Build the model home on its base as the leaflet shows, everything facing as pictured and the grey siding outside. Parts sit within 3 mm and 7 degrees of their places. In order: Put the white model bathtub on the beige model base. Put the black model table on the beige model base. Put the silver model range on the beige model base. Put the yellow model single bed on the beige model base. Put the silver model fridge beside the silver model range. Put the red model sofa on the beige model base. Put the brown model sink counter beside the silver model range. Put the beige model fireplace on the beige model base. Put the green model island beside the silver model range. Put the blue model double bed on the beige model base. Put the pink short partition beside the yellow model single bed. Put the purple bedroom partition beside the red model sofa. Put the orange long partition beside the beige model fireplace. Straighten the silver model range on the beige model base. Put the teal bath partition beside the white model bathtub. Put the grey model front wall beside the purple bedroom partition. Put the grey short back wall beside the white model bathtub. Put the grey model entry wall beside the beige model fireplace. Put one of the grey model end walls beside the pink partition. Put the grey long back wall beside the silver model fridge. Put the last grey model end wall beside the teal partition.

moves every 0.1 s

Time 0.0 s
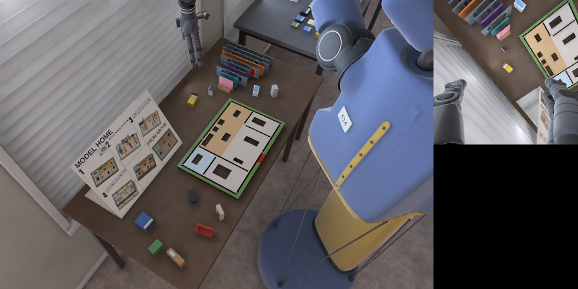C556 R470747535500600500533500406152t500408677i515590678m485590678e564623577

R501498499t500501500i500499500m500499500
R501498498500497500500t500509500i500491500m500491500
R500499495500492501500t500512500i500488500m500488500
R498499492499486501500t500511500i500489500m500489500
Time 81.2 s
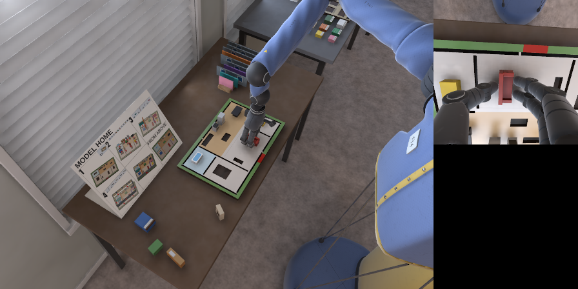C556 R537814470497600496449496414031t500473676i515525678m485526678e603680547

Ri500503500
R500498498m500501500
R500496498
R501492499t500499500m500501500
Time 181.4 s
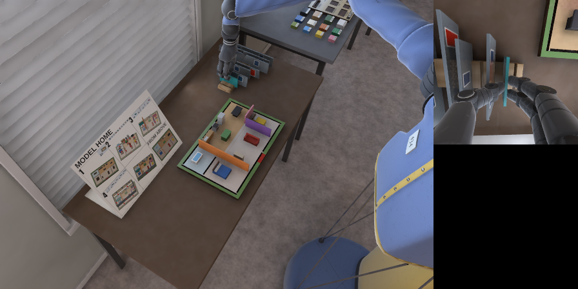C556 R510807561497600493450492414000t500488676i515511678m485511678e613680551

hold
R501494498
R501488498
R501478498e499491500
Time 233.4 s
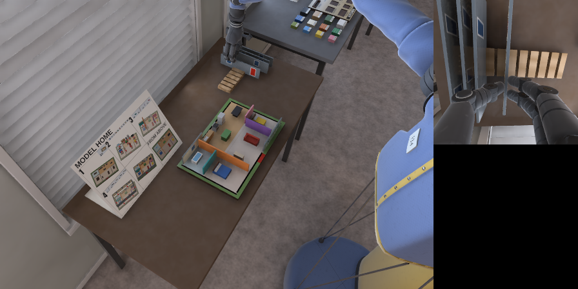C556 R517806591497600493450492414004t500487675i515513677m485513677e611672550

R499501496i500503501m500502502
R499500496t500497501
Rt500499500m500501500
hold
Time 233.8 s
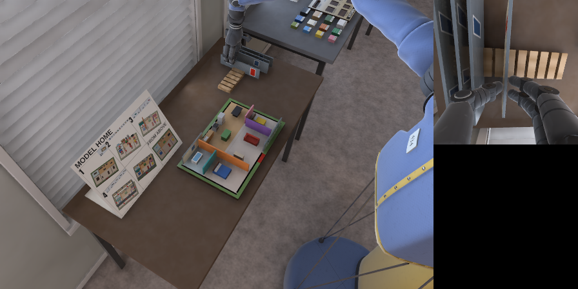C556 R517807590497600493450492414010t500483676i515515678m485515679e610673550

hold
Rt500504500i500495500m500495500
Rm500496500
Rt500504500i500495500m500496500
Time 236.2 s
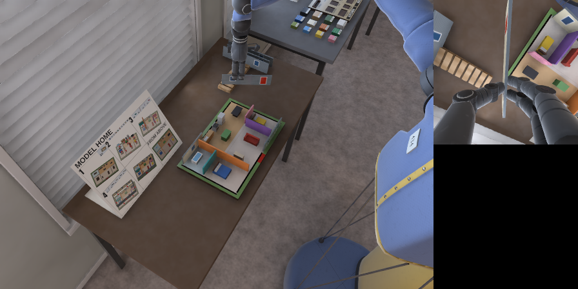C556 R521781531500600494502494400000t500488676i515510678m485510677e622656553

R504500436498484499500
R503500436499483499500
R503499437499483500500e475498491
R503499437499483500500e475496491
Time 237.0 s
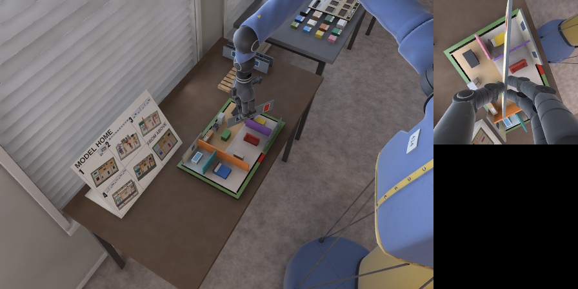C556 R525782476504600495551493414000t500488676i515510678m485510677e598652543

R503498437499484500500
R504498437499484499500
R504499437500483499500e456499472
R503500437500483500500e455499468
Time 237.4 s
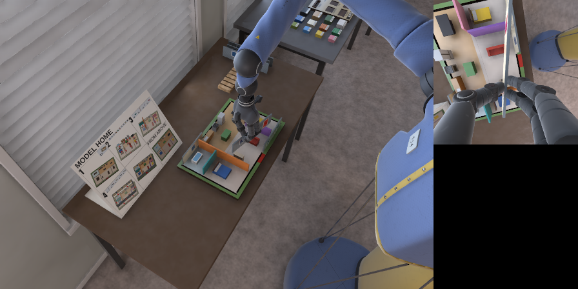C556 R528782449506600496571493430000t500488676i515510678m485510677e579651531

R502501437499484500500e457501467
R503508443499485500500e461507469
R504520452499487500500e464516470
R503530468499492500500e475523480
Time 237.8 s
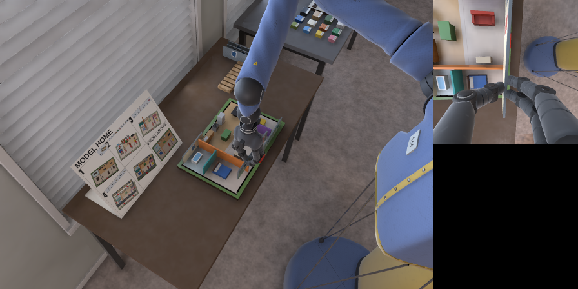C556 R529787424507600497585493448000t500488676i515510678m485510677e560653515

R501535487500497500500e486527490
R501531498e495526498
R502522500e499519501
R501513500e501511503
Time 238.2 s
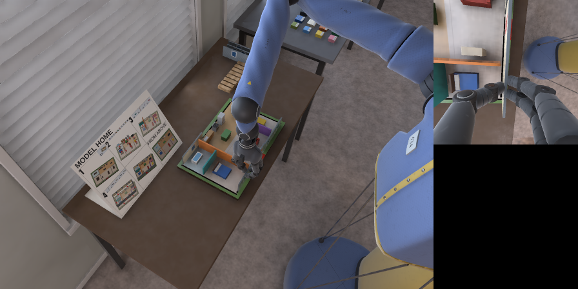C556 R529801421507600497586492450000t500488676i515510678m485510677e556663511

R501504499e501503502
R501500498
hold
hold
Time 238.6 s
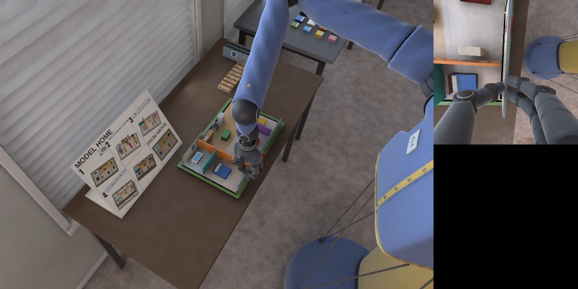C556 R529802421507600497586493450000t500488676i515510678m485510677e555663511

hold
hold
hold
R501499499
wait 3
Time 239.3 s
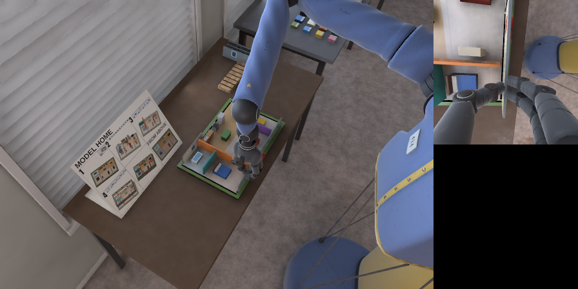C556 R529803421507600497586493450000t500488676i515510678m485510677e556663511

R500499500501500499500
R499499502502501497500
R498499502502501497500
R499500501
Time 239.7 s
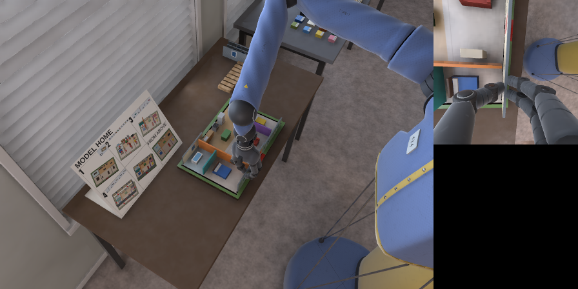C556 R529803422510599499586491449000t500488676i515510678m485510677e554663510

R501502499
R501504499501500500500
R500504498
R500502497
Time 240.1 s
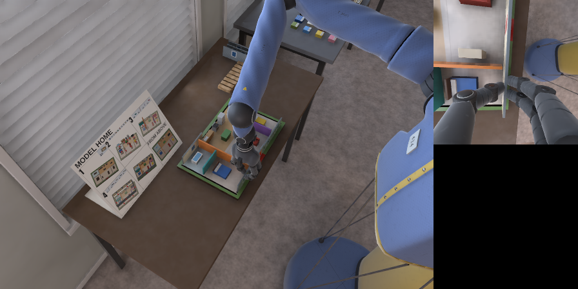C556 R529805422510599500586491449000t500488676i515510678m485510677e553665509

R499500497
R499499497
R500499497
R501500499499500501500
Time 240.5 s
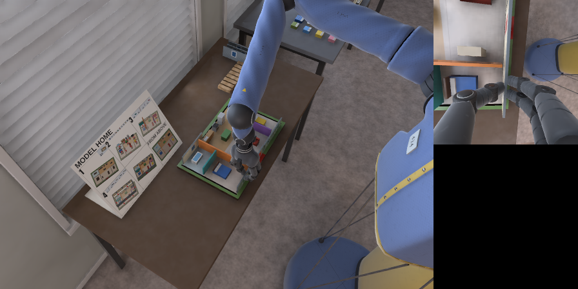C556 R528805421510599500586491449000t500488676i515510678m485510677e553665508

R501500500498500501500
R502501501498500501500
R502501500498500501500
R501501500
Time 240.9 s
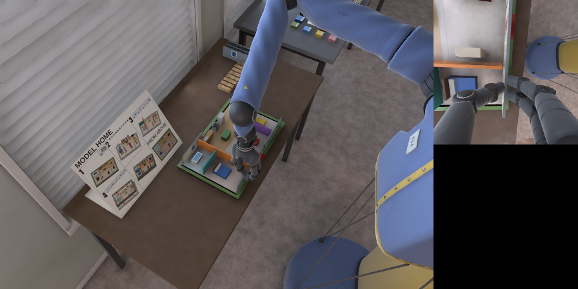C556 R529806422509600496586491450000t500488676i515510678m485510677e555666511

R501501500
hold
hold
R501499499
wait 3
Rt500520490i500484492m500484493
Rt500508497i500494498m500494498
Rt500499500i500501500m500501500
Rt500498500i500502500m500502500
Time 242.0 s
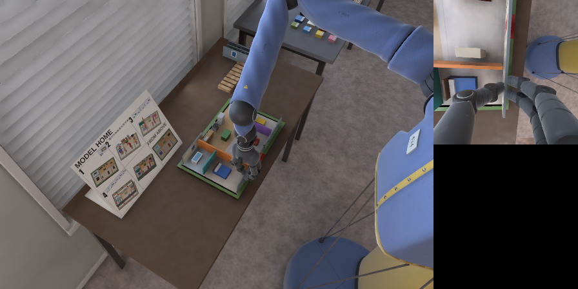C556 R529806422509600496586491450002t500487676i515511678m485511678e556667512

Rt500497500i500503500m500503500
Rt500497500i500503500m500503500
hold
Ri500503500m500503500
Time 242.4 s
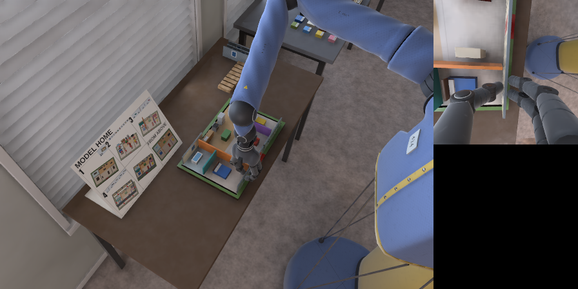C556 R529806422509600496586491450009t500483676i515515678m485515678e556667512

Rt500499500i500503500
Rt500498500m500502500
hold
hold
R501497499
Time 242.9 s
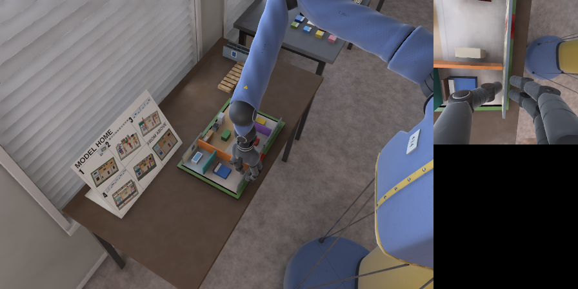C556 R529806422509600496586491450013t500481676i515517678m485517678e556667512

R501493499t500500501
R501488499
R501480500
R500475503500501500500
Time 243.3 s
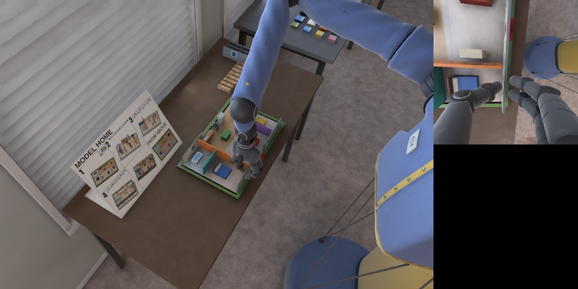C556 R529801422509600496586491450013t500481677i515517678m485517678e557663513

R501481520500505500500
R502490540500510500500e533493531
R503496553500513500500e541496536
R502498557500513500500e545499537
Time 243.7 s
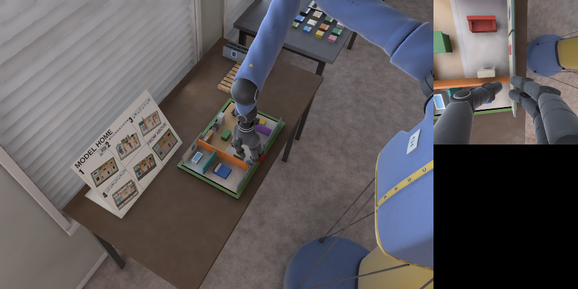C556 R529796438508600495578491439013t500481677i515517678m485517678e569659525

R502499558500514500500e545502533
R502499558501514500500e544501530
R502499557501514500500e543501527
R502499557501514500500e543502525
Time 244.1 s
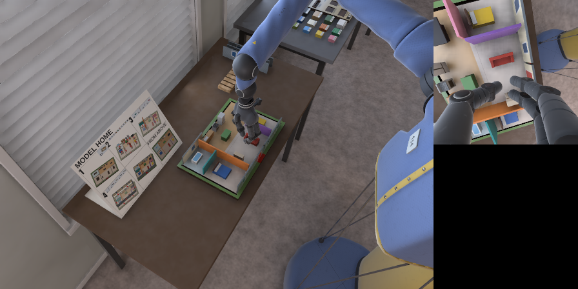C556 R529796464507600493564490423013t500481677i515517678m485517678e589659539

R502499558501513501500e542502522
R503498558501513501500e540503519
R503498557501514500500e536504516
R503499557501514500500e532502513
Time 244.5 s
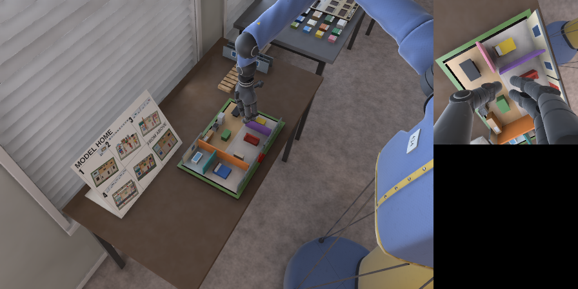C556 R529796491504600492546491412013t500481677i515517678m485517678e607660548

R502499558501514500500
R502498557501514500500
R502498558501514500500
R502498558501513501500e521503506
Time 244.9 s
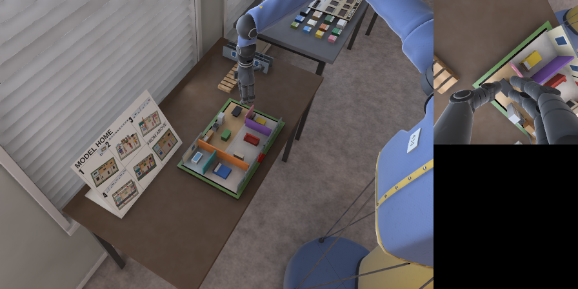C556 R529796517503600491526491404013t500481677i515517678m485517678e620662553

R503499557502513501500e516502504
R502498557502514500500e514504504
R502498557501514500500e510505503
R502498557501514500500e506504502
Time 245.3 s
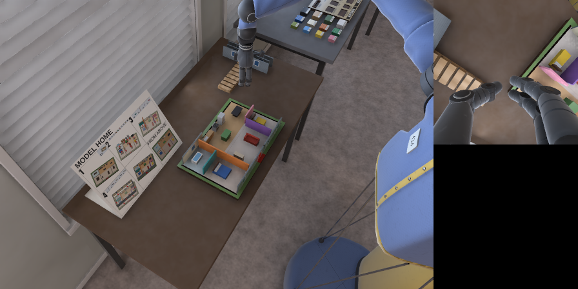C556 R529796544501600491505491401013t500481677i515517678m485517678e627663555

R502498557501514500500e502504501
R502499557502513500500e498505500
R502499557502513500500e494506499
R502498557501514501500e491507498
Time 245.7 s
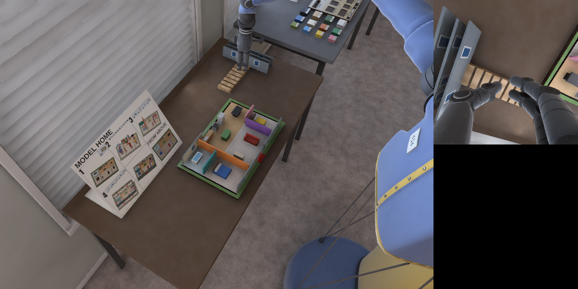C556 R529797570499600491484491402013t500481677i515517678m485517678e627664555

R502498558502514501500e487508497
R502499558502514500500e480510496
R502500556502513500500e477519494
R502501553502513500500
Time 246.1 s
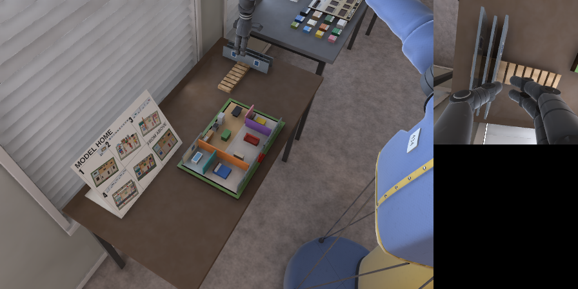C556 R529797596497600492464491407013t500481677i515517678m485517678e622668554

R503502545502511500500
R501501537502509500500
R501502524502506500500
R500503513502504500500
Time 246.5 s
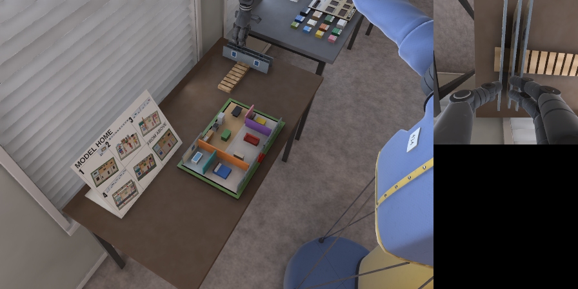C556 R529799614496600493451492413013t500481677i515517678m485517678e612674550

R501502505
hold
R501499498
R501499498500500500500
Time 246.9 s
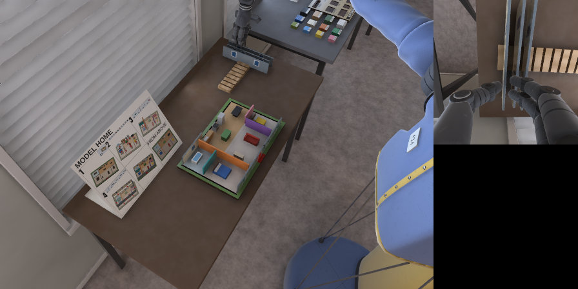C556 R529800616496600494450493414013t500481677i515517678m485517678e611675550

hold
hold
hold
hold
R501497497
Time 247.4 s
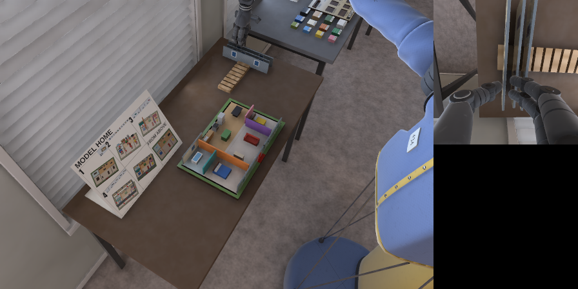C556 R528800615496600494450493414013t500481677i515517678m485517678e610675550

hold
R502497497
hold
hold
hold
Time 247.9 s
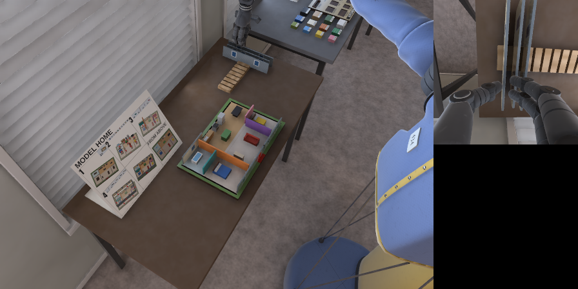C556 R529800615496600494450493414013t500481677i515517678m485517678e611675550

R501503498t500502499i500499500
R501508498t500506498i500496499m500497499
R501509498t500503499i500498500m500499500
R501507499t500505499i500496499m500496499
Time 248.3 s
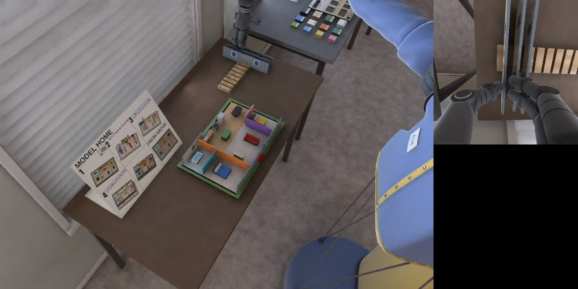C556 R529803615496600493450493414008t500485676i515515678m485516677e609677549

R501505499t500498501i500500501m500499501
R502504498
R502503498m500501501
R502502498i500501500
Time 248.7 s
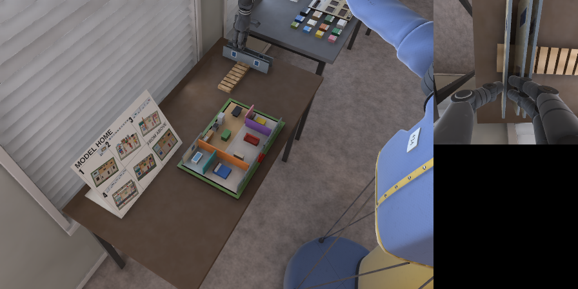C556 R529806615496600494450493414008t500484676i515515678m485515678e608679549

R501501498
R501501498
Ri500501500
hold
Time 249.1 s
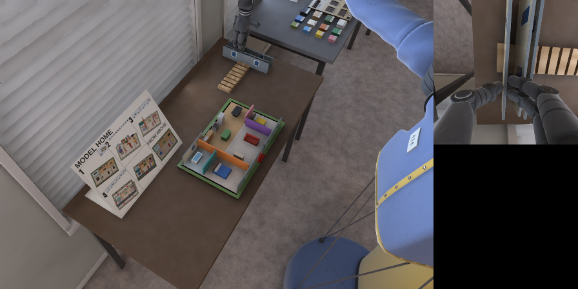C556 R528807615496600493450492414008t500484677i515514678m485514678e608680549

Rm500501500
Ri500502500
hold
hold
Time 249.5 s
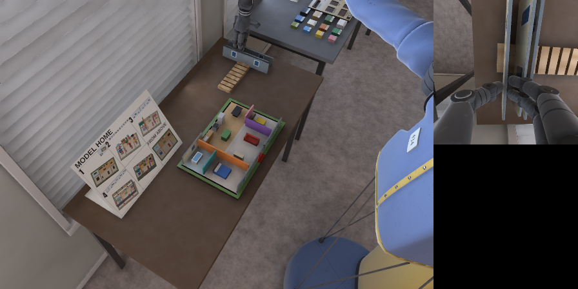C556 R528807615496600494450493414008t500484677i515514677m485515678e608680549

Ri500502501
hold
Rt500505500i500497501m500496500
Ri500496500
Rt500505500i500495500m500495500
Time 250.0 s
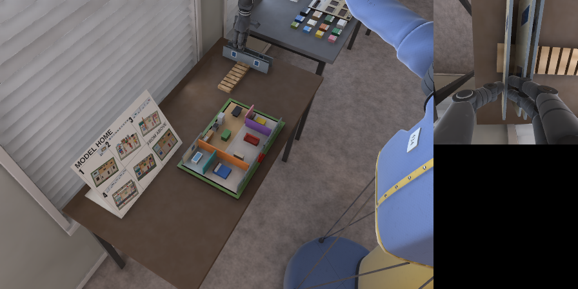C556 R528807615496600494450493414004t500486677i515512678m485513678e608680549

Rt500501500i500499500m500499500
Rt500511495i500493497m500493497
Rt500521489i500486493m500485493
Rt500527485i500480490m500480490
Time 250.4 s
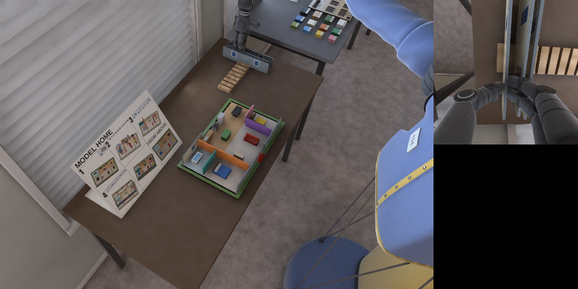C556 R528807615496600494450493414000t500488676i515511677m485511678e608680549

hold
R502495498i500480491m500480491
R502490498
R502481498
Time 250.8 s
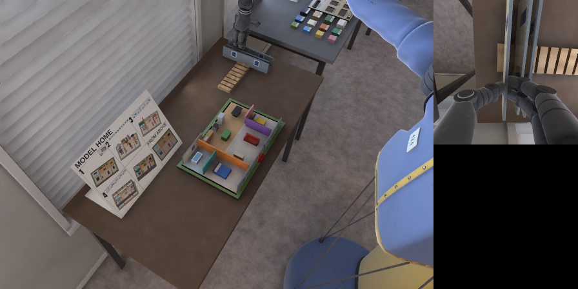C556 R529805615496600494450493414000t500488676i515511677m485511677e609679549

R501472497
R501464495500498500500
R503458491500494500500e502479502
R506464481499485499500e508478502
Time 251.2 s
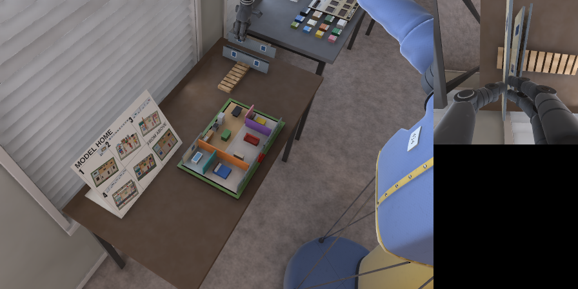C556 R529789613496600494456493410000t500488676i515510677m485511677e615669552

R508481465499473499500e513485504
R511495455499464499500e516489504
R511497453499461499500
R512499452499461499500
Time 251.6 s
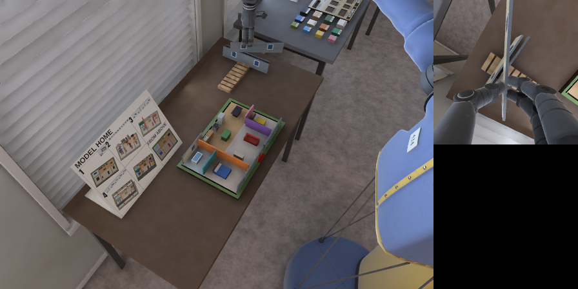C556 R534787594500600494508494401000t500488676i515510678m485511677e626661555

R512499451498462499500
R511498451498462499500e509504502
R511498452499461499500e509505502
R511499452499461499500e507497501
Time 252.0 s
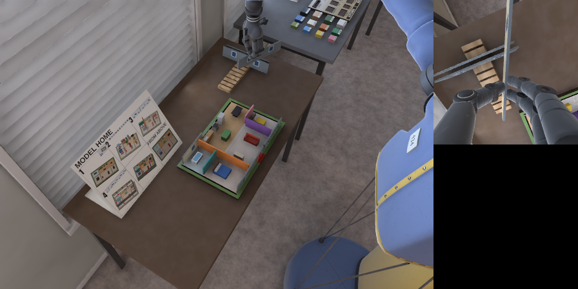C556 R539787574505600495563493422000t500488676i515510678m485511677e634660556

R510498451499462499500
R511498452499462499500
R511498452499462499500
R511499452499462499500
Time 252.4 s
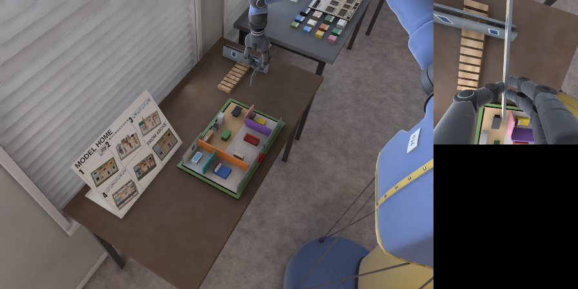C556 R545787553508600499595492470000t500488676i515510678m485511677e638658557

R511499452499462499500e497495499
R512500452500462499500e497494499
R512501452500462499500e495498499
R511503453499462499500e494499499
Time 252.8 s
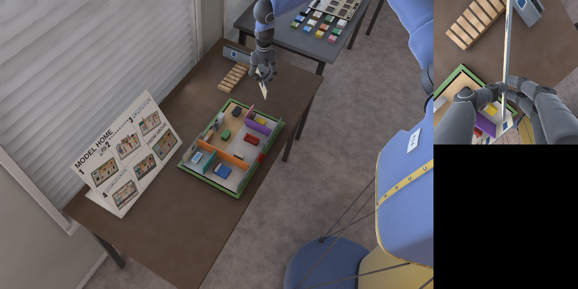C556 R550788532508600505595491529000t500488676i515510678m485511677e638656557

R511504453499462499500e493498499
R511507453500463500500e492500499
R511510454500464500500e488501498
R510515460499468500500e490509499
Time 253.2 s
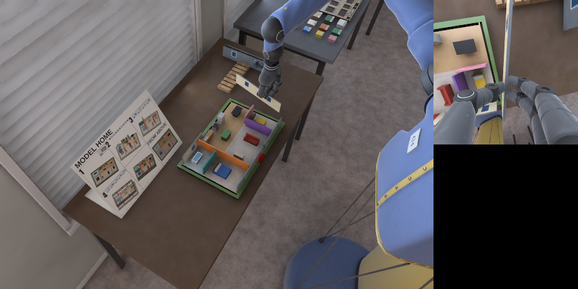C556 R555792513505599509565490576000t500488676i515510677m485511677e632655555

R508519470499476500500e495522501
R506520481500486500500e501528503
R503517492500495500500e501522502
R502511498499499500500
